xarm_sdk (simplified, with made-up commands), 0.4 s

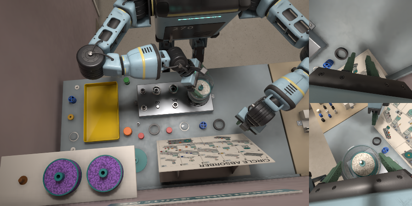R 360 12 187, 22 59 -78, 94 -35 0, 105. L 540 184 92, 0 0 -100, 77 64 0, 31. Base. Camera 736 -205 1133, -31 0 -95, 7 100 -2
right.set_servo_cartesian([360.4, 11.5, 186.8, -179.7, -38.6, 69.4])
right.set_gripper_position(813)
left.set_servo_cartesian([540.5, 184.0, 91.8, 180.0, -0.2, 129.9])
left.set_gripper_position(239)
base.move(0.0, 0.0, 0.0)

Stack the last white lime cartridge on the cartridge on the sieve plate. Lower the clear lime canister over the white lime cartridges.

right.set_servo_cartesian([360.5, 11.9, 165.1, -179.7, -38.5, 69.3])
right.set_gripper_position(773)
left.set_servo_cartesian([540.4, 184.0, 91.9, 180.0, -0.2, 129.9])
base.move(-0.1, 0.0, 0.0)
